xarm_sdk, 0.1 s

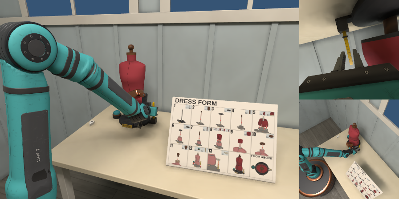R 625 -444 103, 85 -42 -31, 44 90 0, 24. Base. Camera -418 -327 582, 92 -9 -37, -10 -99 -2
arm.set_servo_cartesian([625.2, -443.8, 103.2, 179.4, 71.8, 153.4])
arm.set_gripper_position(183)
base.move(0.0, 0.0, 0.0)

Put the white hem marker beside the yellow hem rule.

arm.set_servo_cartesian([597.9, -428.6, 112.3, 179.2, 71.6, 153.5])
base.move(0.0, -0.2, 0.0)
